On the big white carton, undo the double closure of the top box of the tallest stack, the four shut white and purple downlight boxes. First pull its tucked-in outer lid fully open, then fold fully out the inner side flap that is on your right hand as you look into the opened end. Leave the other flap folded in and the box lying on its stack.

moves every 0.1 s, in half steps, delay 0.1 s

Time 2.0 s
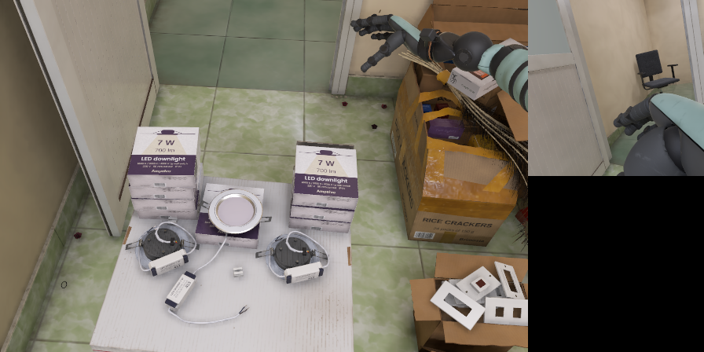C550 R555657479418557509492474596096t515488623i526605624m505606625r484606622l460602603e614615376

hold
R494502492496500499500t500503501i500497501m500496500r500496500l501497501
R482504481492502498500t500507501i499493501m500493500r501493500l501495503
R469508467488502497500t500510501i499490501m500490500r501490500l501493503
R463510459485502496500t500511500i499490500m500490500r501490500l501494503
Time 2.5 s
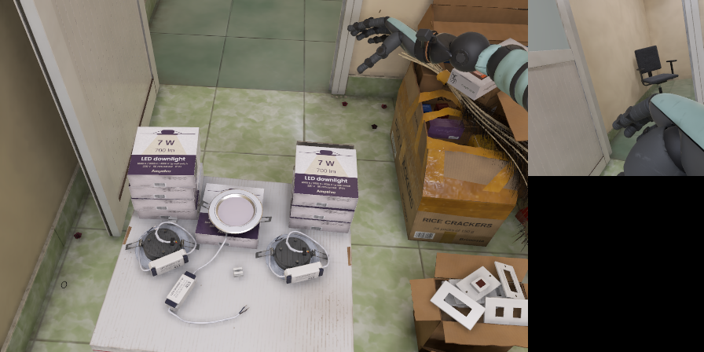C550 R551658475419558506492480598088t515495624i525598626m505599625r485599622l461597606e618614373

R461510459483504493500t500510500i499491500m500489500r501490500l501495502
R461510459483504493500t500510500i499490500m500489500r501490500l501494502
R463510461485504496500t500510500i499490500m500489500r501490500l502492502
R463510461485504496500t500511500i499490500m500489500r501489500l502491501
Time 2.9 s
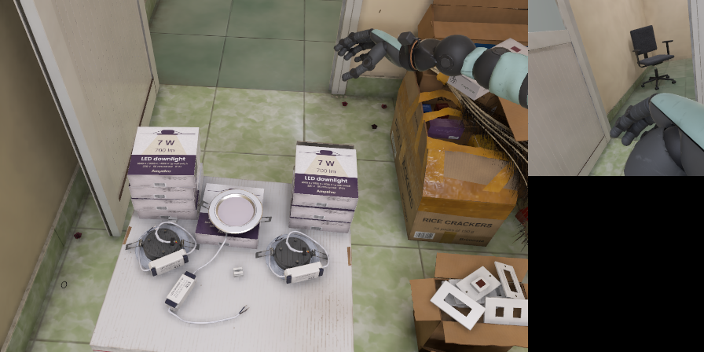C550 R544660467421561501494491599065t515506624i524586626m505587625r486587622l463590608e630613373

R461510459483504493500t500504500i500499500m500499500r500495500l502492501
R460510456483504493500t501517498i499493499m500496499r500495500l502492500
R456510455483502495500t499500500i500497500m500497500r500498500l500498500
R453512450481502495500t500501500i500496500m500495500r500497500l501497500
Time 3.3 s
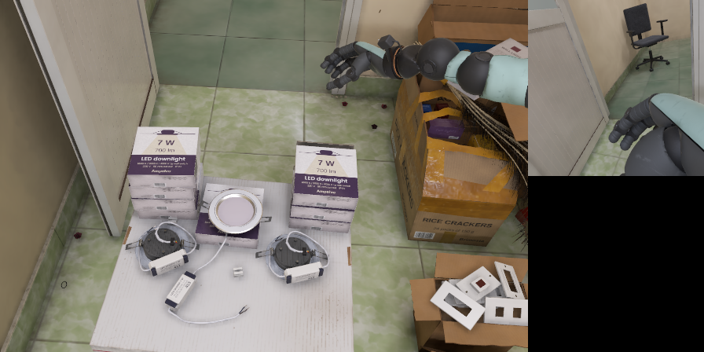C550 R534663456424564494497506600042t516521624i523577625m505579625r486578622l465579609e643613386

R449514449479504492500t500508499i500494499m500497500
R451514450479504492500t500499500i500499500m500499500l500499500
R458510456483502495500t500498500l500499500
R470508465486502496500
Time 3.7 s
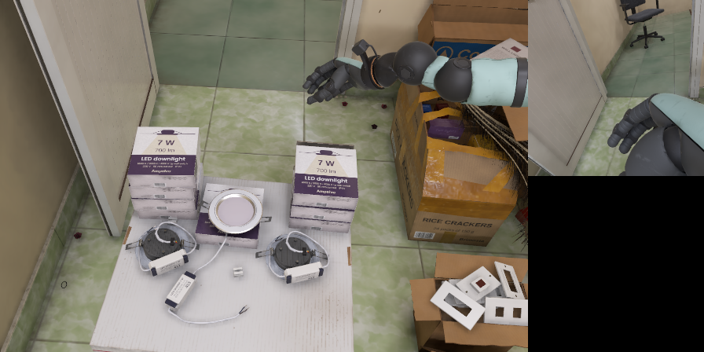C550 R524666445426566486501521598042t515519624i523575625m505576625r487577622l466578609e639616398

R484506481
R493502494499500498500
hold
hold
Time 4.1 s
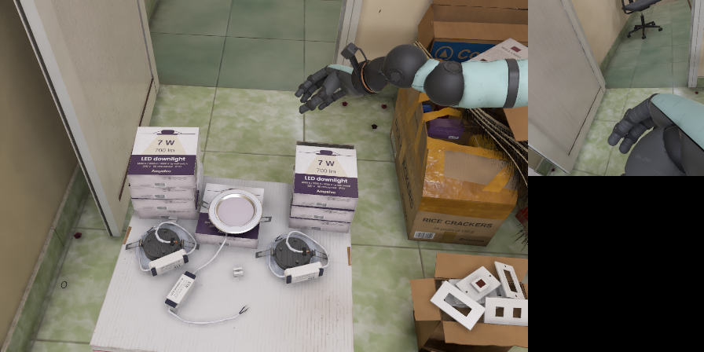C550 R522667443427567485502524597044t515518624i523576626m505576625r487577622l466577609e637616400

hold
B505497503
B515493510
B527488518
B537483525
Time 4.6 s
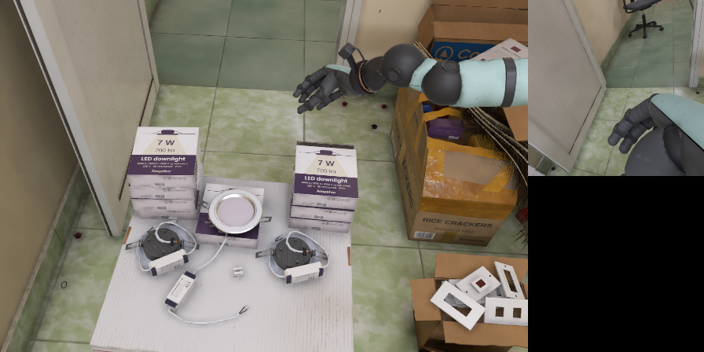C550 R518667443427567483500524597044t515518624i523576626m505576625r487577622l466577609e632616404

B545478530
B552476534
B556475537
B557474538
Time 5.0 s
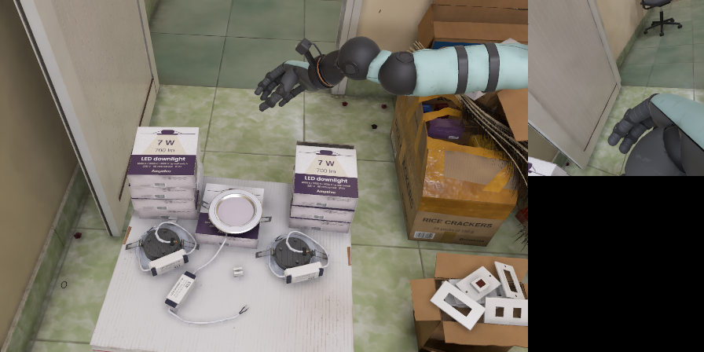C550 R494667444429567476490524597044t515518624i523576626m505576625r487577622l466577609e610616416

B556474537
B553476535
B548478532
R502500499 B540482527
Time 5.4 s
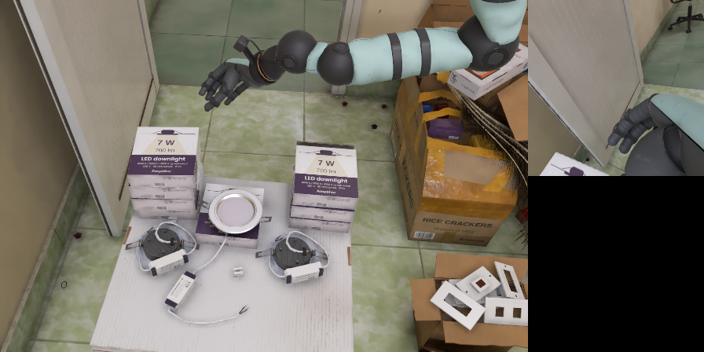C550 R466667442432567469480524595044t515518624i523576626m505576625r487577622l466577609e585616427

B530486520
B519491513
B508496506
hold
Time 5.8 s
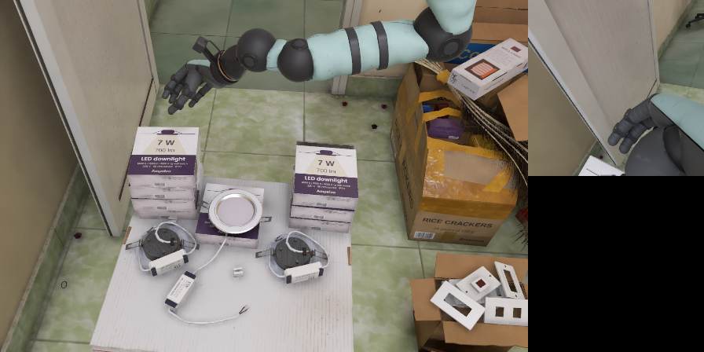C550 R452666440434567465474524594044t515518624i523576626m505576625r487577622l466577609e575616431

hold
hold
hold
hold
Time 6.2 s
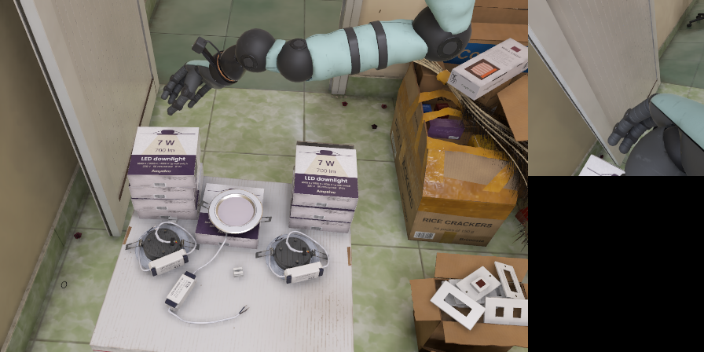C550 R453667440434567465474524594044t515518624i523576626m505576625r487577622l466577609e576616431

R499516510
R497532520
R497540528
R496544532
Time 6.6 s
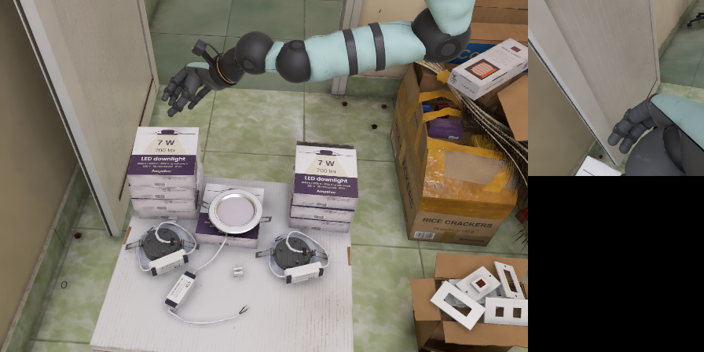C550 R452671443434567465474524594044t515518624i523576626m505576625r487577622l466577609e574616428

R495548534
R496548532
R497542528
R498534524
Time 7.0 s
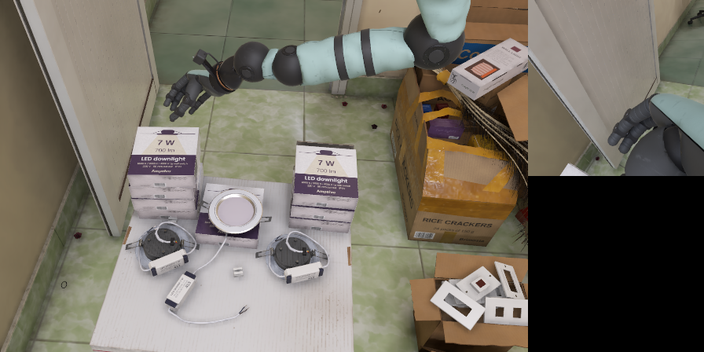C550 R451680449434567465474524594044t515518624i523576626m505576625r487577622l466577609e571617426

R498520514
hold
hold
hold
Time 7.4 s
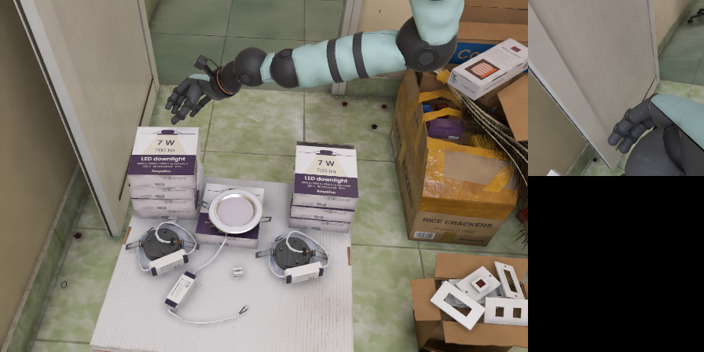C550 R451685452434567465474524594044t515518624i523576626m505576625r487577622l466577609e569618425

R500502500
R499506502
R500506500
R501506498
R501506498
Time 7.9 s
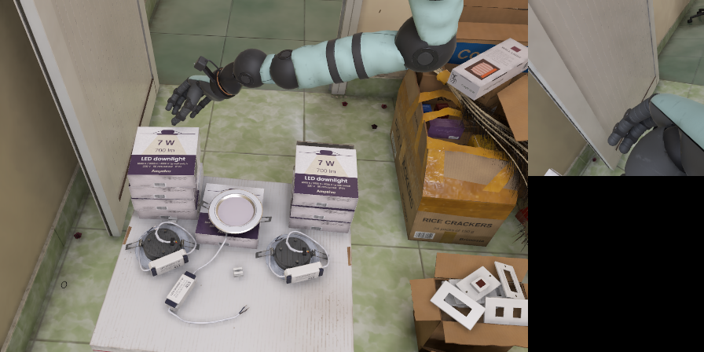C550 R451686452434567465474524594044t515518624i523576626m505576625r487577622l466577609e568618425

R500504500
hold
R500502500
hold
hold
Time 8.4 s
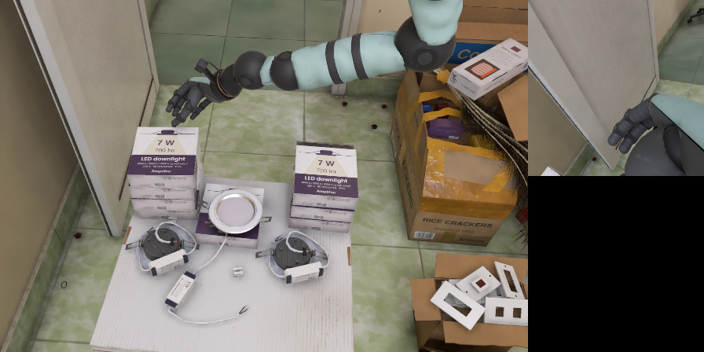C550 R451687452434567465474524594044t516517624i523576626m505576625r487577622l466577609e568618425

R499502502t499500501
R499504502
R499506504
R499506504
R501506504t498502500
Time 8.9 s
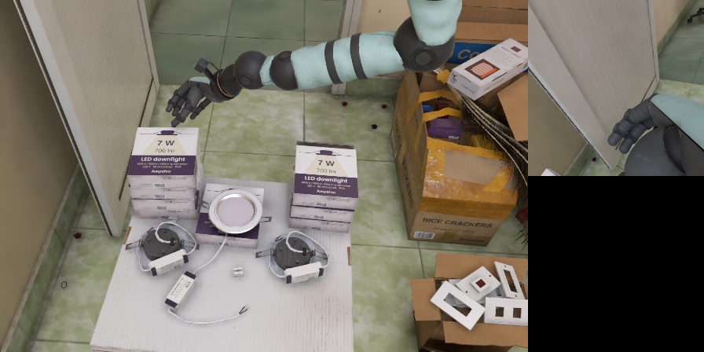C550 R451687453434567465474524594046t516515625i523576626m505576625r487577622l466577609e568618425

R500506506t498503499
R500504508
R502504509t497505499
R502504509t497506499
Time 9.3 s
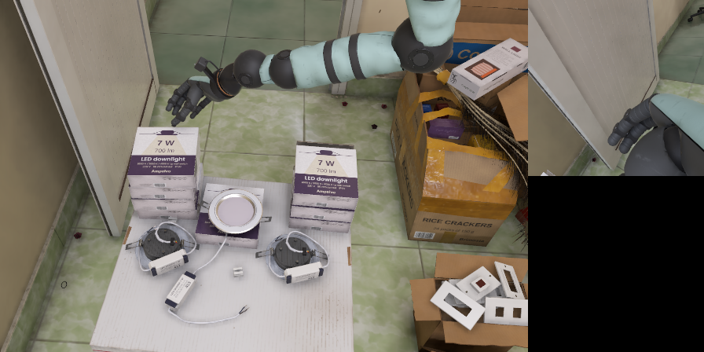C550 R451688454434566464474524593047t516515625i523576626m505576625r487577622l466577609e567618424

R502502509t497506499
R501502511
R500502508
R500502508
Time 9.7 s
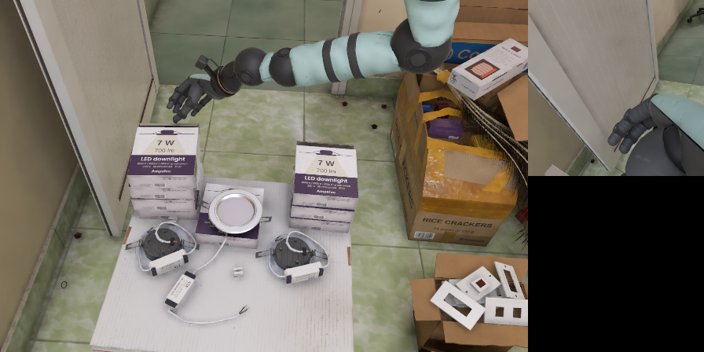C550 R451688456434567465474524594041t514521624i523576626m505576625r487577622l466577609e566618424

R500504508t500498501
R500506508t501497501
R500506508
Rt501499500
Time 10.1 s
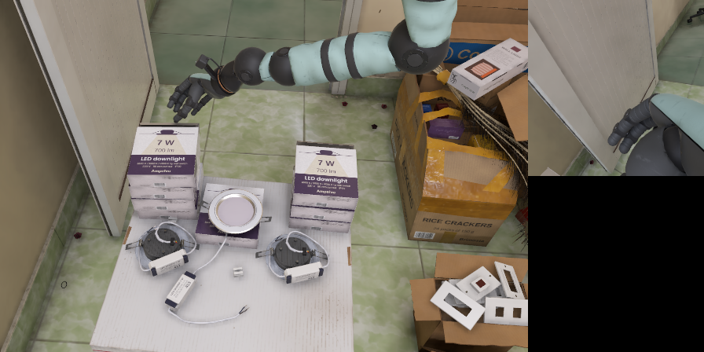C550 R451689458434567465474524594043t514518625i523576626m505576625r487577622l466577609e565618424

Rt501499500
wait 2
R499488496
R500478492
R501480488500498500500
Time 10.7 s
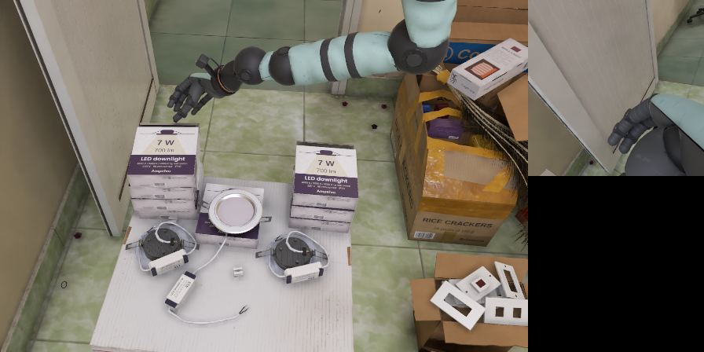C550 R451688458434567465474524594044t515517624i523576626m505576625r487577622l466577609e565618424

R500484484
R497494479
R498500477
R500502485
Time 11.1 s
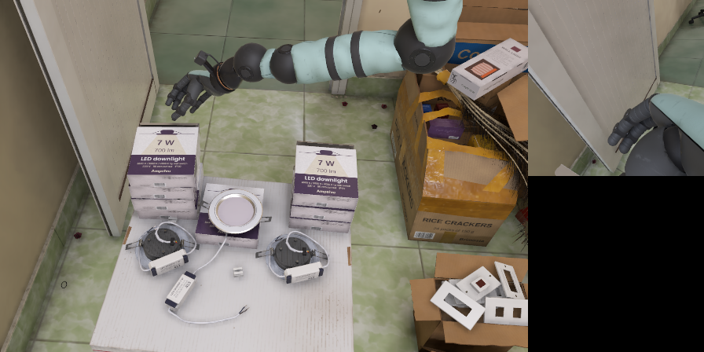C550 R451685454435567464474524593044t515517624i523576626m505576625r487577622l466577609e568618424

hold
hold
hold
R500502500
R500506500
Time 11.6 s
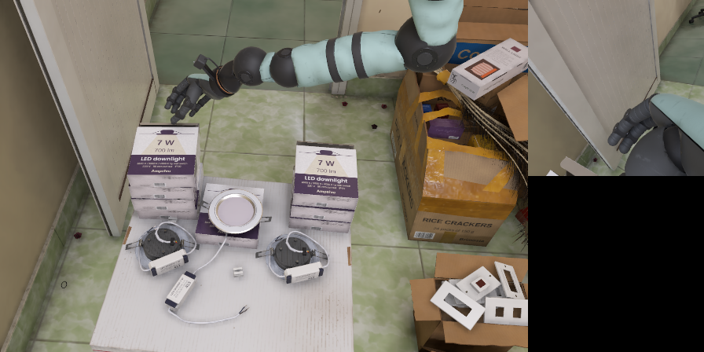C550 R451685452435567464474524593044t515517624i523576626m505576625r487577622l466577609e568618425

R499506498
R499506498
R501506498
R500504500
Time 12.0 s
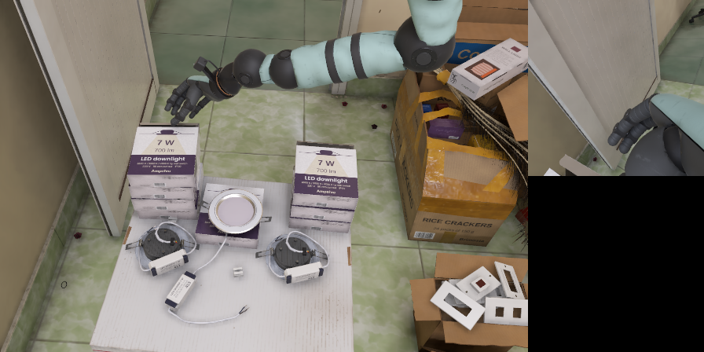C550 R451686452435567464474524593044t515517624i523576626m505576625r487577622l466577609e568618425

R500502500
hold
hold
R502504501
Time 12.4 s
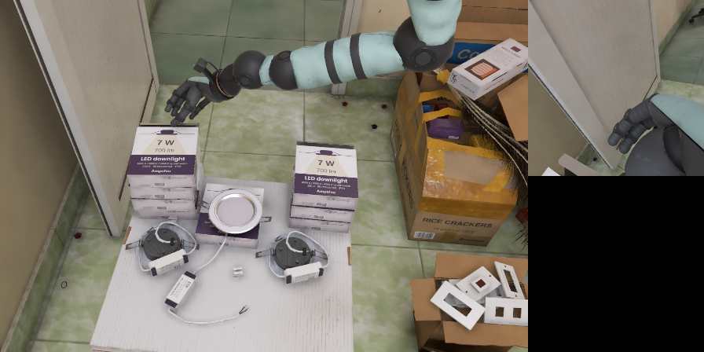C550 R451687452434567464474524593044t515517624i523576626m505576625r487577622l466577609e567618425

R501506502
R501504504
R501504504
R500502506
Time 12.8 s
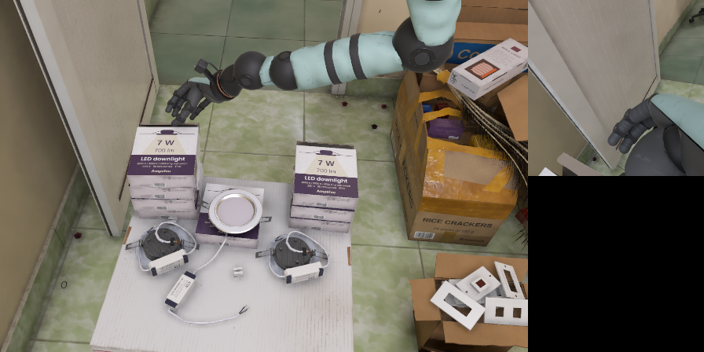C550 R451688453434567464473524593044t515517624i523576626m505576625r487577622l466577609e567618425

R500502506
R498500506
R500500508
R500500508
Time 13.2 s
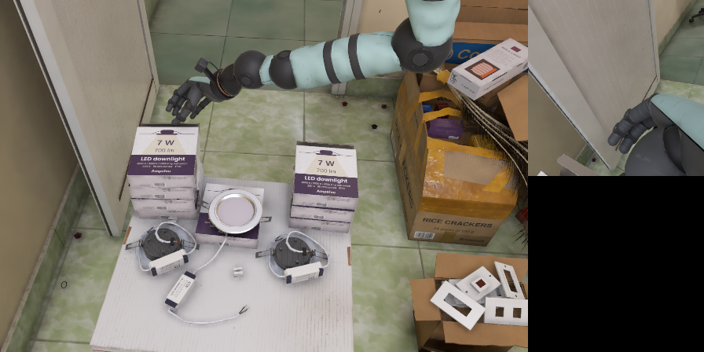C550 R451688454435567464473524593044t515517624i523576626m505576625r487577622l466577609e566618424

R500500508
R500498508
R499500510
R499502510
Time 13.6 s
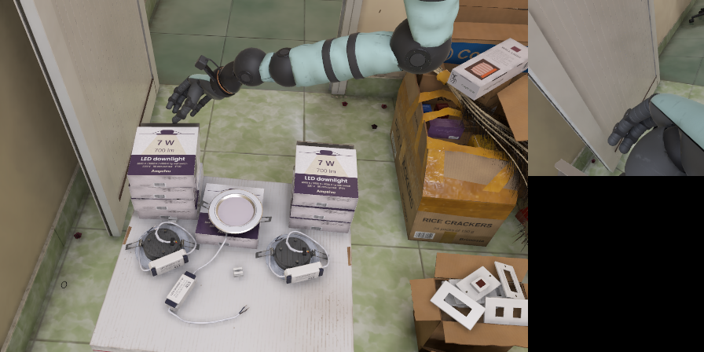C550 R451688456435567464473524593044t515517624i523576626m505576625r487577622l466577609e566618424

R500504508
R500506508
R500506506
R499504504
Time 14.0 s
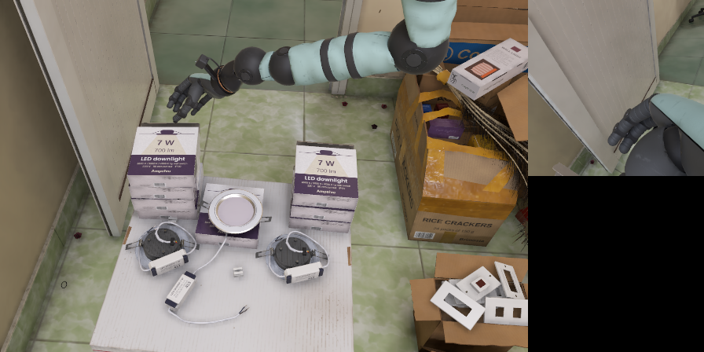C550 R451689458435567464474524593044t515517624i523576626m505576625r487577622l466577609e565618424

hold
hold
hold
R501492498
R499486496
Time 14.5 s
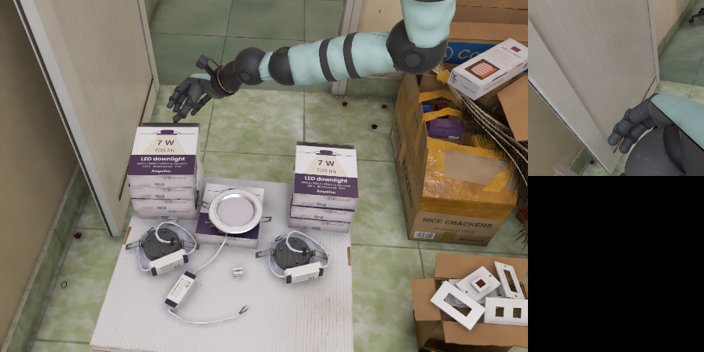C550 R451689458435567464473524593044t515517624i523576626m505576625r487577622l466577609e564618424

R497488487
R497496481498498499500
R499504481
R498510485498498501500t500499500i500502500m500501500r500501500l500501500
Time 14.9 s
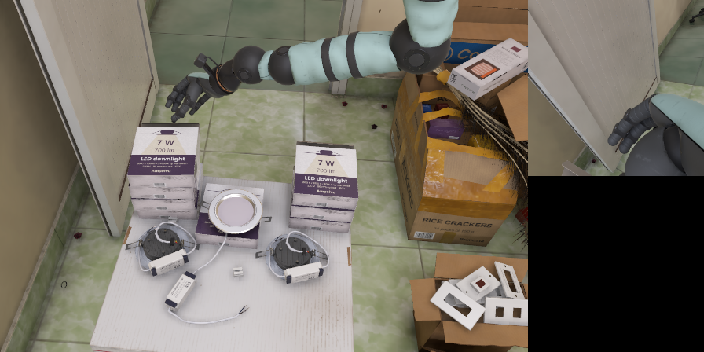C550 R450687456435567464473524593044t515517624i523576626m505576625r487577622l466577609e566618424

R497518495498498501500t500498500m500502500r500502500l500502500
R496524507496498499500m500501500r500501500
R492526514496496499500t500496500i500504500m500504500r500504500l499504500
R490528516496494499500t500499500i500501500m500501500r500501500l500501500
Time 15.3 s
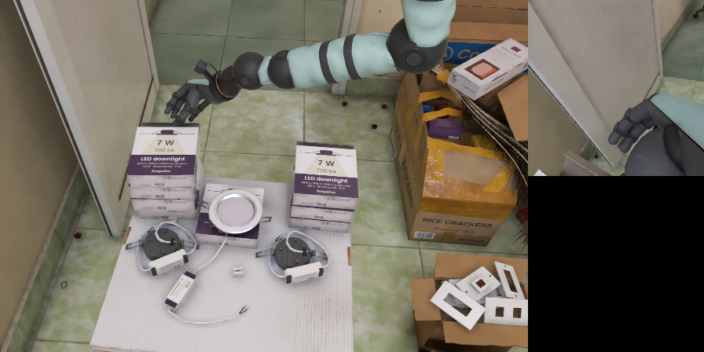C550 R449692455435565461471527592047t515516624i523578626m505578625r486578622l465579609e562618425

R490528516496494501500t500496500i500504500m500504500r500504500l499503500
R488526515494496500500t500499500i500501500m500501500r500501500l500501500
R489526511494496498500t500496500i500504500m500504500r500504500l499504500
R488526505496494499500t500499500i500501500m500501500r500501500l500501500
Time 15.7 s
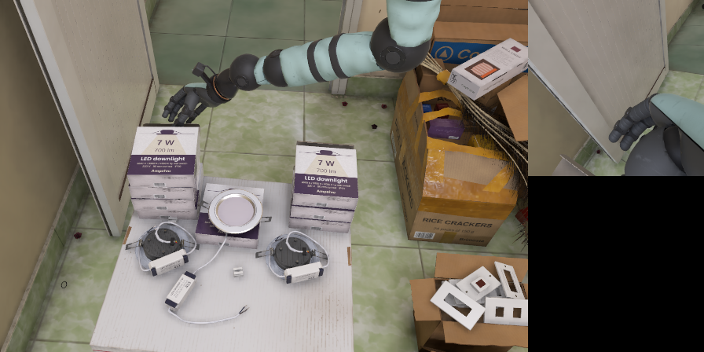C550 R447697458437564456468530590054t515513625i524581626m505581625r486581622l465582610e557619426

R489524501496494499500t500496500i500504500m500504500r500504500l499503500
R488520499494496498500t500498500i500501500m500501500r500501500l500501500
R488514497494496500500t500495500i500504500m500504500r500504500l499504500
R488510497496496501500t500493500i501507500m500507500r499507500l499505499
